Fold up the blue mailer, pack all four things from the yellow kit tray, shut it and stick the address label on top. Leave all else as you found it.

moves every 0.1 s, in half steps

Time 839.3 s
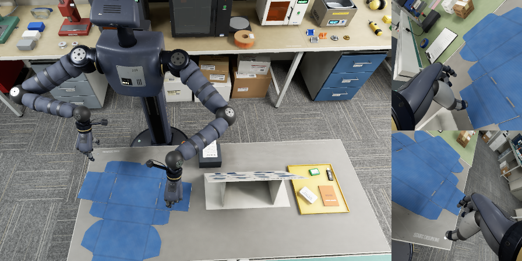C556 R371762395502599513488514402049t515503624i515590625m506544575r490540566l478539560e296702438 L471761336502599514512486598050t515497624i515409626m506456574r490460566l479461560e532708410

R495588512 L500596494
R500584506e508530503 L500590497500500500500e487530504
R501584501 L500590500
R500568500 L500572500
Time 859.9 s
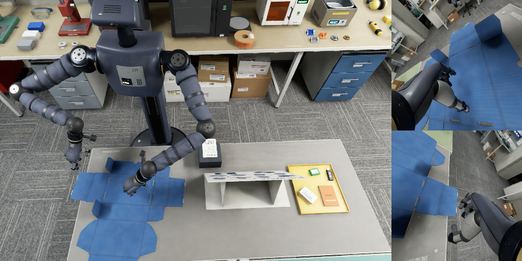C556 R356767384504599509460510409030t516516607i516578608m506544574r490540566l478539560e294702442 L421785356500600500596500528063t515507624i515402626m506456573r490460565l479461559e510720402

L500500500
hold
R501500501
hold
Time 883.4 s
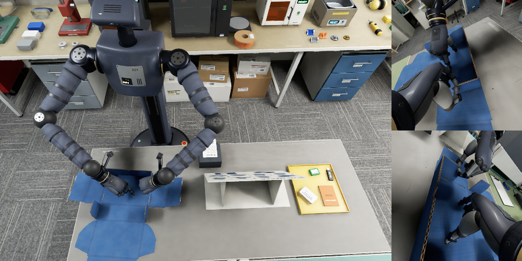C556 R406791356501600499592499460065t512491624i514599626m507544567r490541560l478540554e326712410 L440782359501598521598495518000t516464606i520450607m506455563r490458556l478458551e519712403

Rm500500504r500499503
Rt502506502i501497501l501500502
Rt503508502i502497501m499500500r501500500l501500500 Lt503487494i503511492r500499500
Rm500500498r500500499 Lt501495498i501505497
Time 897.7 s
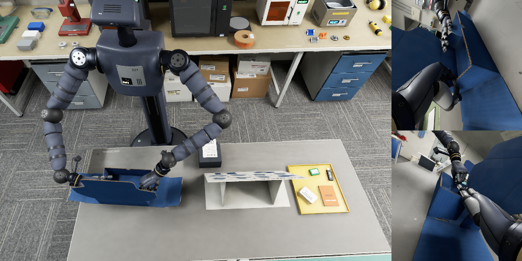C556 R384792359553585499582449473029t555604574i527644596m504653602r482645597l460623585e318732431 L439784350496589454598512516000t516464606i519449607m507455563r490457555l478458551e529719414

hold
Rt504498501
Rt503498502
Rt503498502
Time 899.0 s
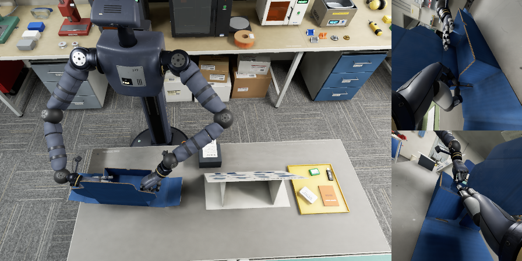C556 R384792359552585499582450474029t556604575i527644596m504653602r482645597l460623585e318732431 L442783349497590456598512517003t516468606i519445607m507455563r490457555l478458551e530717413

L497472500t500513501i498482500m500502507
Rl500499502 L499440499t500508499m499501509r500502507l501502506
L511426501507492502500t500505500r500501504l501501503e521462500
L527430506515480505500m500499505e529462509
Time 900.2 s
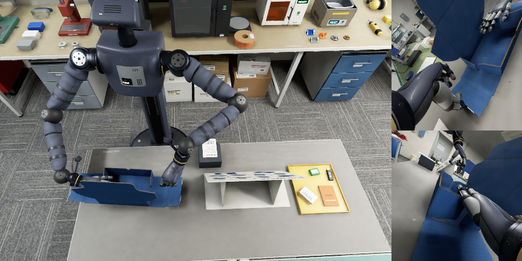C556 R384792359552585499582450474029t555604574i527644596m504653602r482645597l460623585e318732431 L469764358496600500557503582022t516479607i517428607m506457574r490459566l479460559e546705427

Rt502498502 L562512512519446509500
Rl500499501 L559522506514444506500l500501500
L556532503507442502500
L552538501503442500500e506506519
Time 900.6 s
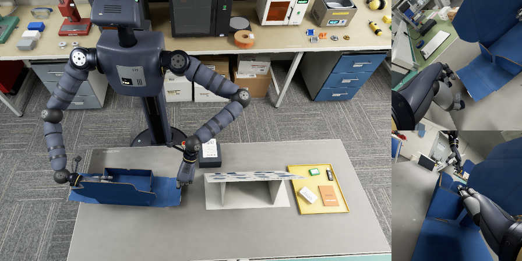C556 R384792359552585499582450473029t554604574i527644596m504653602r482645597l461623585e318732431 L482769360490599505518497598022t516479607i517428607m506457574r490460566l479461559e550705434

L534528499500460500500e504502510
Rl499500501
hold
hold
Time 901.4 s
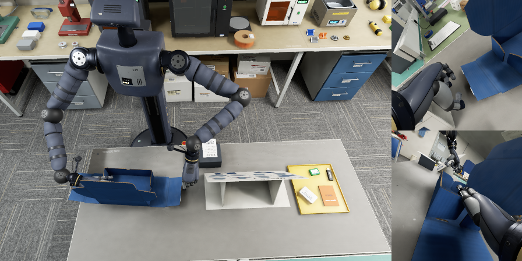C556 R384792359552585499582450474029t555604574i527644596m504653602r482645597l459624584e318732431 L485771360490599504507497600022t516479607i517427608m506457574r490460566l478461559e551705435

R500522508l500500499 Lt501514515i497482516
Rl500499501 Lt501524517i499473515
Rt505497501l500498502 Lt498528510i501478508
Rt504498501l500498502 Lt499519502
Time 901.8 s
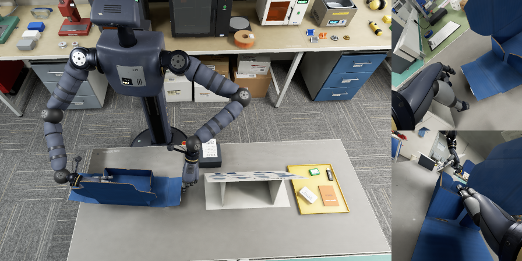C556 R384792359552585499582450474029t556604574i527644596m504653602r482645597l460623584e318732431 L485771360490599504507497600059t517502625i515400625m506457574r490460566l478461559e551705435

Rt503498501l501498502 Lt498509499i500494499
Lt500504499
Rt503498501l500500501 Lt499502499
Rt502498501
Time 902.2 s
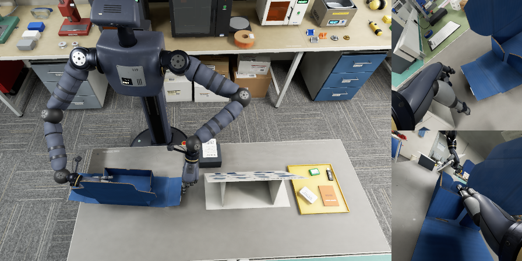C556 R384792359552585499582450474029t556604574i527644596m504653602r482645597l460623585e318732431 L485771360490599504507497600070t515512623i515396624m506457574r490460566l478461559e551705435

L499506499t500493501i500507501
Rt503498502l500498502 L500520500t500485501i500512501
L500532500t500483501i500512500
L500536500t500487500i500506499
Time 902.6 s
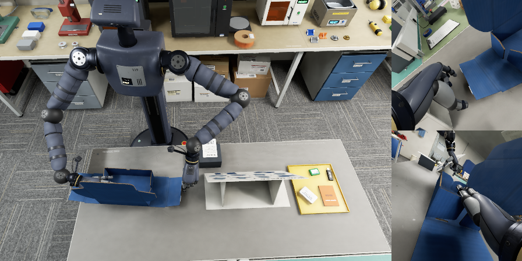C556 R384792359552585499582450474029t556604575i527644596m504653602r482645597l460622586e318732431 L485776360490599504507497600048t515496624i515410626m506457574r490460566l478461559e550706435

L500536497t500487500i500508499
L501536499t500487500i500512500
Rt502499501l500499502 L501532499t500493500i500512500
L499528499t500496500i500505500
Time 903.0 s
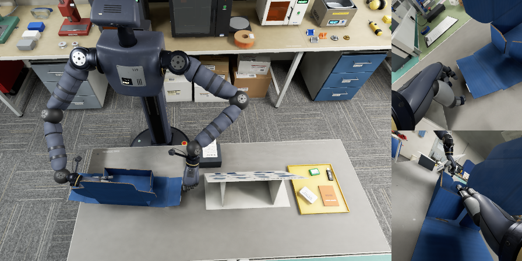C556 R384792359552585499582450474030t556603575i527644596m504653602r482645597l460623586e318732431 L486783360490599504507497600030t515484624i515421625m506457574r490460566l478461559e549709435

Rt502499501l500499501 L497526497t500498500i500504500
Rt501499501l499500500 L497524497
Rt504498501l499500500 L497524500t500498500i500506500r500500499
Rt501499501 L499524499t500499500i500501500r500501500
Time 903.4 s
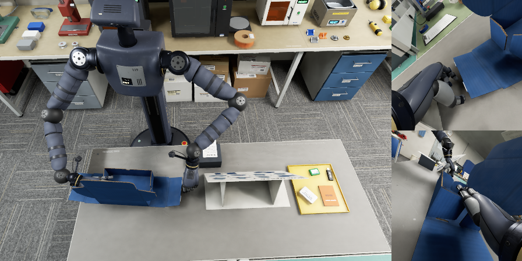C556 R384792359552585498582450474029t556604575i527644596m504653602r482645597l460624585e318732431 L485788360490599504507497600026t515482624i515425625m506457574r490460566l478461559e548712434

Rl500499500 L493518498
Rl499500500 L480506499500498503500
Rl500499501 L472492499501498510500
R500520508501500499500t504498501 L473474500503500524500r500499500
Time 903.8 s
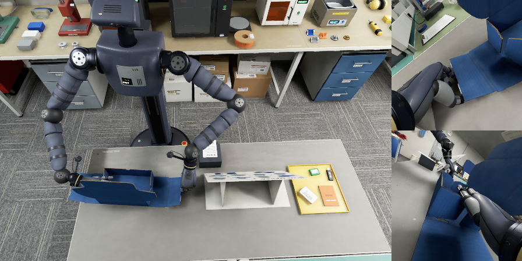C556 R384792359552585498582449474029t554604575i527644596m504653602r482645597l460624584e318732431 L481788360484599504506497600027t515482624i515424625m506457574r490460566l478461559e547714434

Rl500499501 L470468500503500533500
Rt505498500l500498502 L457476501501498528500
Rt503498501 L445484501500500518500
Rt505497501 L438482503500500508500
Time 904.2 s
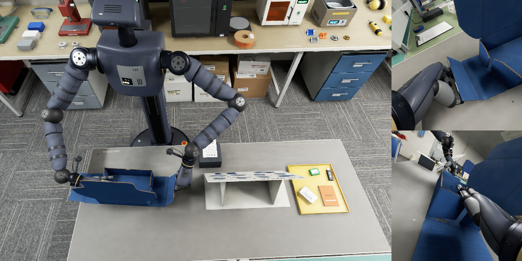C556 R385792359552585499582449474029t555604574i527644596m504653602r482645597l460622586e318732431 L471783361467594505506497600027t515482624i515424625m506457574r490460566l478461559e547714434

Rl500499501 L439474501500500500500e483510475
Rt504498501 L445462501500500494500
R498522510 L452452500500500492500
L452448500500502492500
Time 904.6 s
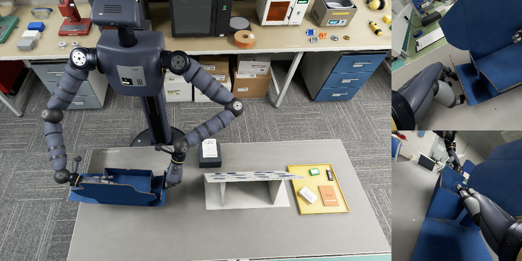C556 R385792359552585499582449474030t557603574i527644596m504653602r482645597l460622585e318732431 L461774361470595505505497600027t514482624i515424625m506457574r490460566l478461559e544715429

L450448502501508489500i501501500
Rt502498501 L450452505498520486500
L452460506495536486500
Rt502498501l500499502 L460474506491550490500
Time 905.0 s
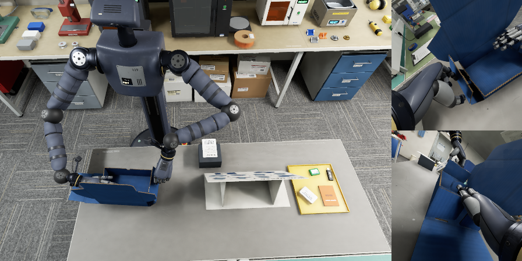C556 R384792359552585499582449473029t555604574i527644596m504653602r482645597l460622585e318732431 L451765363481598506524499597027t515482624i515424625m506457574r490460566l478461559e539714422

Rt502498501 L468486507485556495500
L474496507482558498500
Rt503498501l500499500 L478500506479558500500e511478501
Rt505497502l500499500 L483506502477558507500i500501500
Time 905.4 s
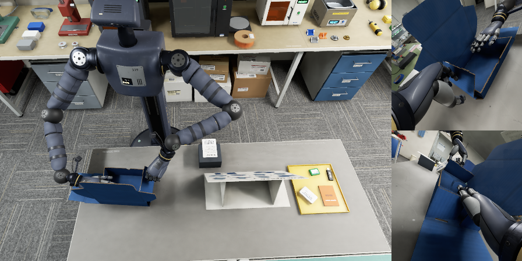C556 R384792359552585499582449473029t554604574i527644596m504653602r482645597l460622586e318732431 L446764364483599499562511577026t515482624i515425625m506457574r490460566l478461559e540711420

Rt504498502 L486510499478556512500
Rt504498502l500499502 L489512499481550512500
Rt504498502 L489510499482544510500e502478490
L490512498484538512500
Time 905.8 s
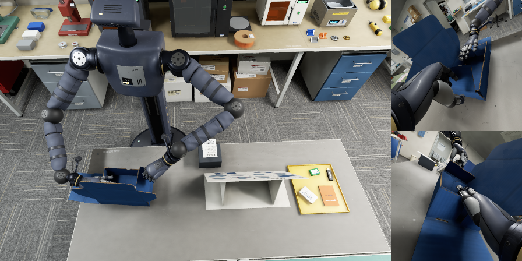C556 R384792359552585499582449474029t556604575i527644596m504653602r482645597l460623586e318732431 L444765364473596493583527548026t515482624i515425625m506457574r490460566l478461559e541706420

Rt504498501l500499501 L492514494487534515500
Rt504498501 L492518494489532515500e487556515
Rt505498500 L490520495491534517500i500499500e478576520
L488526495489544521500
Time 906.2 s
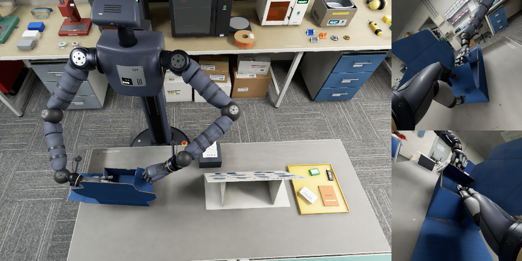C556 R384792359552585499582449474029t556604574i527644596m504653602r482645597l460622586e318732431 L442768363462592493588538528026t515482624i515425625m506457574r490460566l478461559e539715422

Rl499500500 L485532492489550524500
Rt503498501l499500500 L483538493492546524500
Rt504497501l499500500 L485538495495536518500
Rt503498502l500499500 L490526498498522510500
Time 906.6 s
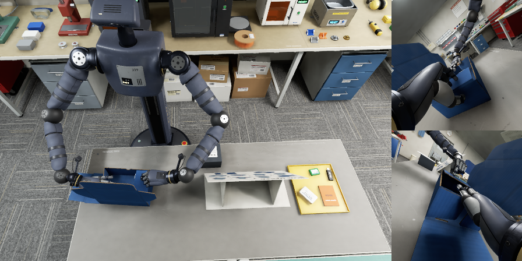C556 R384792359552585499582449474029t556604574i527644596m504653602r482645597l460623585e318732431 L439775362446584502584555496027t515482624i515424625m506457574r490460566l478461559e528728420

hold
Rt503498502 L499506501
Rl500501500
Rl500501499 L497508503
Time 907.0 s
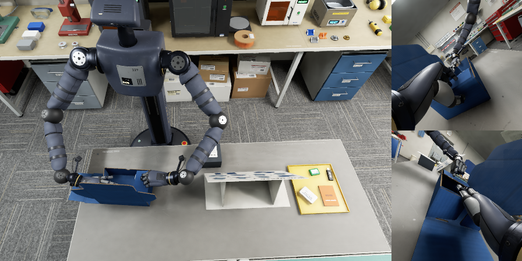C556 R384792359552585499582449473030t556604575i527644596m504653602r482645597l460624583e318732431 L439775362445583503583555495027t515482624i515424625m506457574r490460566l478461559e526729419

Rt503498501l500500501 L496514501502500496500
Rl500498503 L494522503500500492500
Rt503498501 L493526501499502484500
Rt503498501 L491526502501502477500
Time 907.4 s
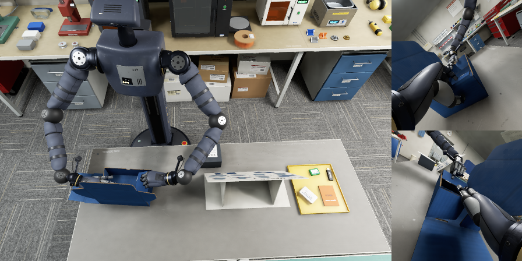C556 R384792359552585498582449474029t556604575i527644596m504653602r482645597l460624585e318732431 L438778362451587502587549494027t515482624i515423625m506457572r490460566l478461559e525729418

Rl500497503 L491530502500500473500
Rl501497503 L491536502501500475500m500500503
L494540503501502477500i501502500m500500506e492488483
Rl501500500 L494544503502502479500m500501507
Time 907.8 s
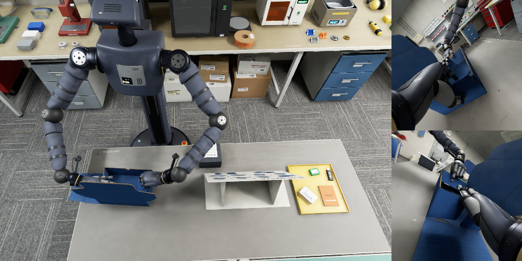C556 R384792359552585499582449473029t555604575i527644596m504653602r482645597l461621587e318732431 L437780362465594500594535494028t515483624i515424625m506456566r490459566l479461559e525725415

Rl500501499 L497548503504500483500m500502509
L500548503505500488500i500501500m500502510
Rt505498501 L501544501t500497500i499500500m500502511r500501501
Rl499500500 L503538503504502496500i499499500m500500510
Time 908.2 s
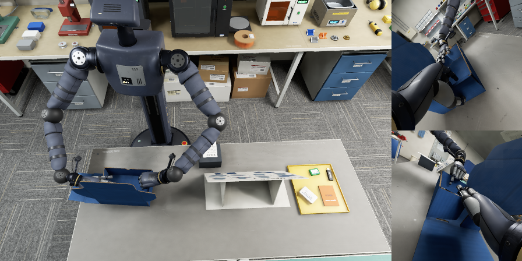C556 R384792359552585499582449473029t556604574i527644596m504653602r482645597l461623585e318732431 L436783361472596499596528493030t515486624i515425625m506457575r490459562l478461559e524723412

Rl499500500 L506534503506500497500t500494500m500499506r500500503
Rt504497501 Lt500493500r500500504
Rt504498501 Lt500493500m499500503r500501505
Lt500492500r500502506
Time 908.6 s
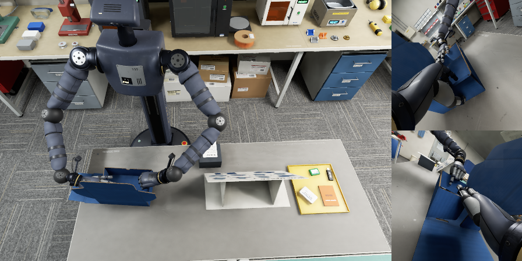C556 R384792359552585499582449473029t556604574i527644596m504653602r482645597l460623585e318732431 L436783361473596499596527493030t515485625i515424625m506455577r490457561l478461559e523723412

Rt504498502 L506524503t500497500i500505500m500501499r500503506
L508502503t500499500m500501497r500502505
Rt503497502 L511486503507500505500
Rt505497501 L513484502507500507500i500505500
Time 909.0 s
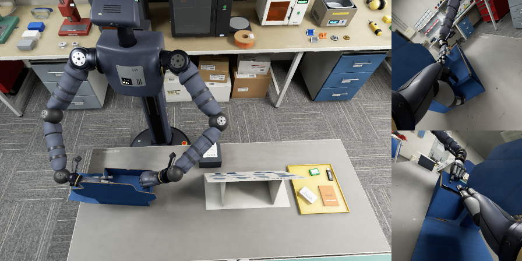C556 R384792359552585499582449474029t555604575i527644596m504653602r482645597l460623585e318732431 L437781362472596501596528494028t515485625i515428625m506456575r490460566l478461559e525722412

Rt503498501l500499501 L514490501504500510500t500496499i500502499
L513500499501500510500t501491499i501507499m500500498r500500499l501499499
L510506499502500509500t501491499i501508499m500500497r500500498l501499498
Rl500499501 L510508499t500494499r500500497
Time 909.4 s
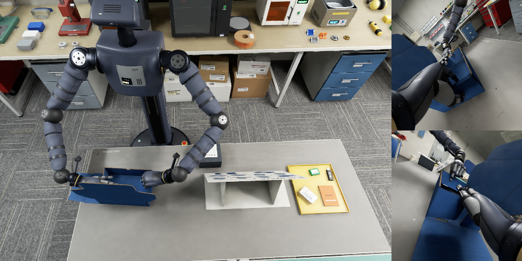C556 R384792359552585499582449473029t556604575i527644596m504653602r482645597l460623585e318732431 L439779362466594502594534494020t516478624i515430625m506455573r490459565l479461558e526724415

L510510499t500495499i501508498m500501498
L511510498t500495499i501508498l500500499
L513510499
hold
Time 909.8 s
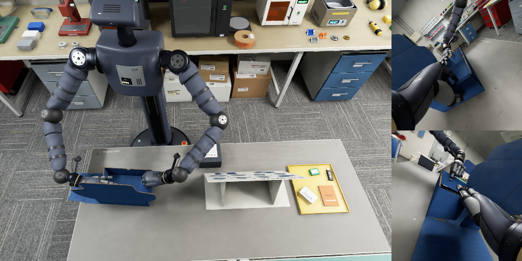C556 R384792359552585499582449473029t555604575i527644596m504653602r482645597l460623585e318732431 L439779362466594502594534494017t516475623i516432625m506455571r490460563l479460557e526724415

L511508498i500508499
L507504499t500498500m500501499
L504500499
Lt500497500i501510498
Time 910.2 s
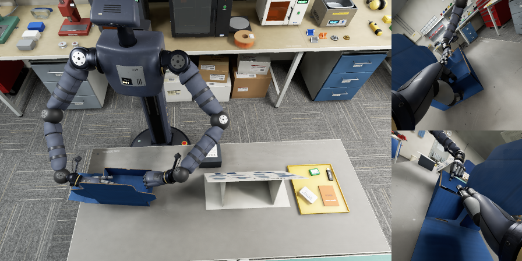C556 R384792359552585499582449473029t555604575i527644596m504653602r482645597l460623585e318732431 L440780362466594502594534494013t516472623i515432626m506456570r490460563l479461557e527724415

L503502497t500496500i501511498r500500499
L503512497t500495499i501512497l500500499
Rl499499501 Lt500494499i502513497m500500499
Lt500493498i502513496r500499499
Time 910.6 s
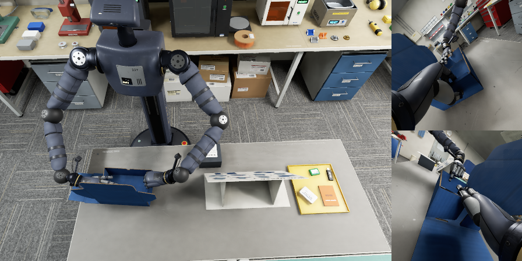C556 R384792359552585499582449473029t555604575i527644596m504653602r482645597l460623585e318732431 L440780362466594502594535494006t516468623i516438625m506456569r490460562l478461556e526724415

Rt504498500 Lt500492498i502512497m500500499r500499498l501499499
Rl500499502 Lt500491498i501512497
R499502499 L499502499500500500500t500491498i501511497m500500499
Rl500499501 Lt501489497i502514495l500500499
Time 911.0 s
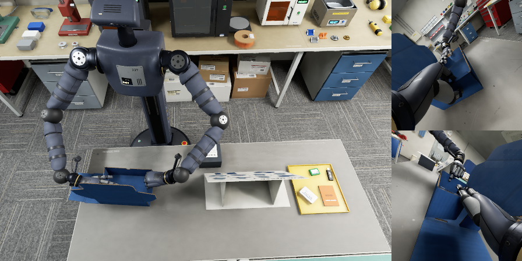C556 R384791359552586499582450474030t558603574i527644596m504653602r482645597l460622586e318732431 L441780362466594502594534494003t516466623i516441625m506456568r490459561l479460555e527724416

Rt505498501l501498502 Lt501487496i503516494m500500499r500500499
Rt503499501 Lt501486495i503516494m500500499l500500499
Rt501499501l500501499 Lt501484495i503517494r500499499
Rt498501501 Li503518493m500500499r500499499
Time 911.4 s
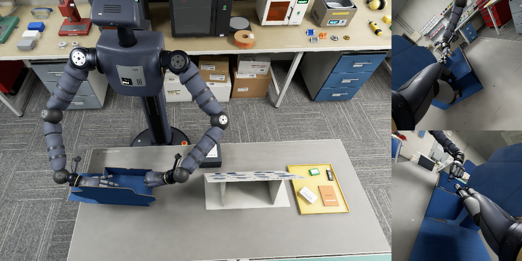C556 R384791359552585499582450474032t562601575i527644596m504653602r482645597l460622586e318732431 L441780362466594502594534494002t516466623i516441625m506456567r490458560l478460554e527724416

R501506501t495502501 L500502500t501483494i503520492m500500499r500499499l500500499
Rl500501499 Lt502482493i503521491m500500498r500500499
Rt496501500 L500502503t502481493i503522491r500500499l500499499
Rt497501500 Lt502480492i504522490r500500499
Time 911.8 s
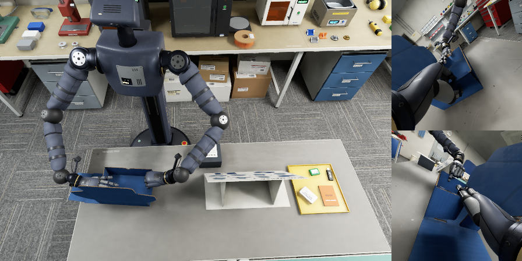C556 R384791358552585499582449474029t555604575i527644596m504653602r482645597l460624584e318732431 L441780362466594502594534494002t517465623i518441625m506456565r490458558l478459553e527724416

Rl500500499 L499504501t502479492i504524490m500499499r500499499l501499499
L499510501t501478491i502525488r500499499
Rl500499500 L500516503
Rl501499501 L500526500t503476490i505526487m500500499r500500499l500500499
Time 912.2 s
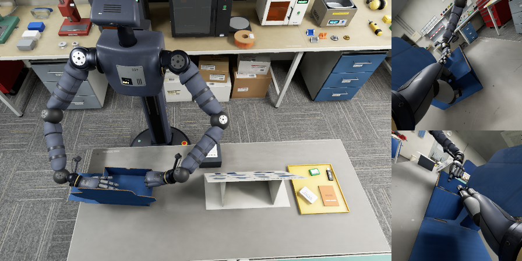C556 R384791359552585499582449474029t554604575i527644596m504653602r482645597l460623584e318732431 L441781362465594502594535494001t516465622i516441625m506455564r490457558l479458552e527724416

Rt501500499 L499534499501500499500
Rl501499502 L500540500t502477490i505528486m500500499r500500498
L499544501
Rt501500500 L499548501
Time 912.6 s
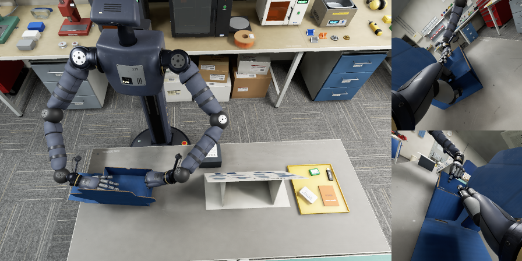C556 R384791359552585499582449474029t554605574i527644596m504653602r482645597l461622586e318732430 L441781362465593501593535494002t517464622i517441625m506454563r490457556l478458551e526725416

Rt502499500
Rl499501500
hold
Rt500500501 L501548501
Rt503499501l500501499
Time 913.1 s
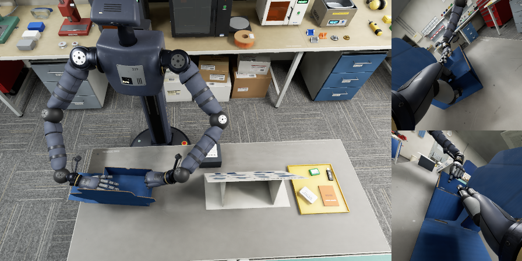C556 R384791359552585499582449474029t555604574i527644596m504653602r482645597l460623585e318732431 L441781362464593500593535494002t517464622i517441625m506454563r490457556l478458551e526725416

Rt501499501
hold
Rt500499500l500499501
Rt501499500 L500540503
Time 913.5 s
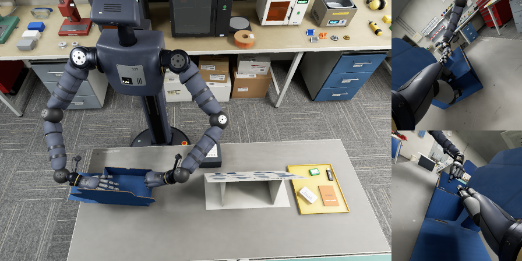C556 R384791359552585499582449474029t555604575i527644596m504653602r482645597l460624584e318732431 L440781362464593500593536494002t517464622i517441625m506454563r490457556l478458551e526725416

L501524501
R500512503t505498499 L501512501
R498516513500502500500t504499499 L501502501
R498520515l500499500 L501498501503502503500
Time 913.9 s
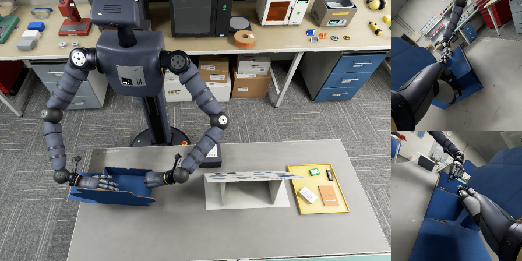C556 R384791359552585499582449473029t555604573i527644596m504653602r482645597l460624584e317732432 L441781362466594502594534494001t516464622i517441625m506455563r490457556l478458551e526725416

R498526515t498501501 L501496501501502510500
R499530514t501499501l500499501 L503494500501500513500
R501530513t499499502l500500501 L503494500501500513500
R499530511t499499502l500501500 L503496500501500510500
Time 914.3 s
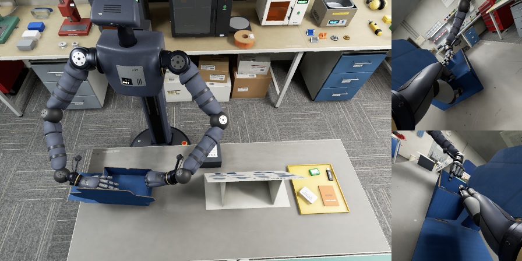C556 R384792360552585498582449473027t551606573i527644596m504653602r482645597l460624584e317732432 L441780362459591503591541494001t516464622i517441625m506455563r490457556l478458551e526727418

Rl500498502
Rt501499502l500498502 L501500499499500499500e504492496
Rt502498502 L499500499500500492500
Rl500498502 L499500499501500489500
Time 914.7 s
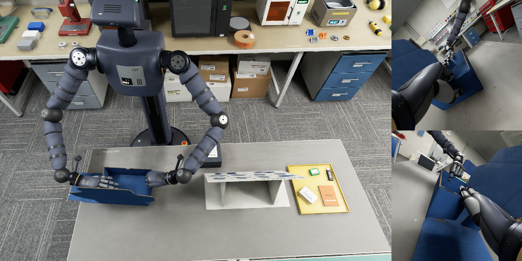C556 R384792360552585498582449473027t548606574i527644596m504653602r482645597l460623584e317732432 L441780362459591502591541494000t516463622i517441625m506455563r490457556l478458551e527726417

Rt503498502 L499500499499500487500
Rt504498502 L499500499499502490500
Rl500498502
Rt503498502l500498503 L501500499500500497500
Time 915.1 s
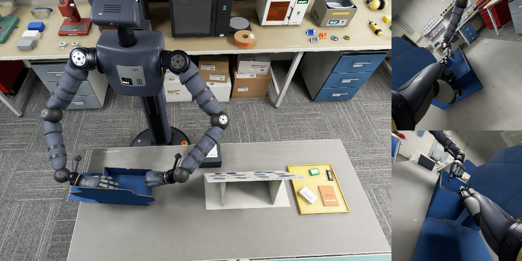C556 R384792360552585498582449473027t548606574i527644596m504653602r482645597l460622586e317732432 L441780362465594502594535494000t516464622i517442625m506455563r490457556l478458551e527724416

hold
Rt504498502
Rl499500500
Rt504498501 Lt502479491i504526487
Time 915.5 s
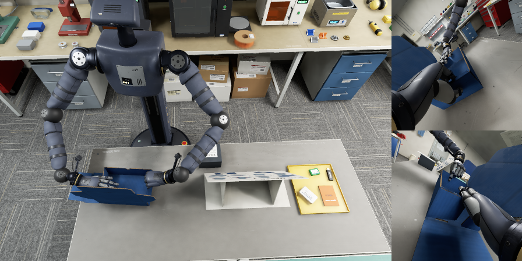C556 R384792360552585498582449473027t549606575i527644596m504653602r482645597l460622586e317732432 L441780362466594502594534494000t516464622i517442625m506455563r490457556l478458551e527724416

L499502499t501489496i501513495
L496506501t500501500i501500500
Rt506497501 L493504501500500497500t500501500i501498500
Rt507497501l500499500 L493498501500500492500t501502500i501497500
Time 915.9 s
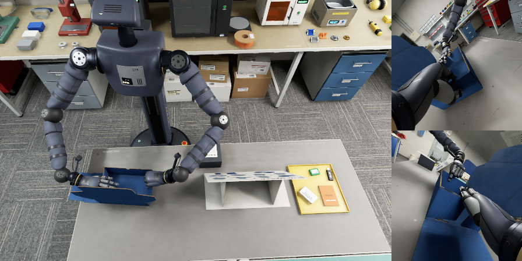C556 R384792360552585498582449473027t547606575i527644596m504653602r482645597l460623585e317732432 L440781363467595502594533494005t515467623i517439625m506455563r490457556l478458551e527724416

L492496500499500487500t501502500i500497500
Rl499500500 L490496498499500484500i500499500
Rt506498501l499501500 L493498498501500489500t501499499
Rl499501500
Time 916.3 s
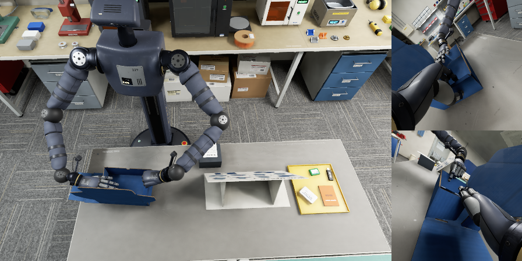C556 R384792360552585498582449473028t549605575i527644596m504653602r482645597l460624583e317732432 L439780363476597502597524494011t516471623i517436625m506455563r490457556l478458551e526721413

Rt505498500l500498502 L499500499t501496498i500501499
Rt505498500l500499501 Li500502499
Lt501495498
Rl500499502 Lt499500501i499503499m500501511r500502510l501502508
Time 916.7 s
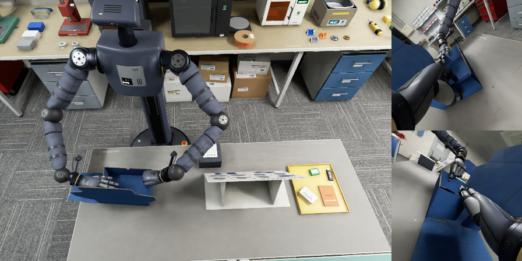C556 R384792359552585498582449473027t549606574i527644596m504653602r482645597l460624583e317732432 L439780363476597502597524494011t516471622i517435625m506455563r490457556l478459551e526721413

Rt505498501 Lt500495500i500508498m500501509r500502508l501502506
Rl500498502 L494500500t500489498i501514496m500500504r500501503l500501503
Rl500498502 Lt501487497i502514496m500500497r500500497l500500498
Rt504498502l500498502 Li501510497
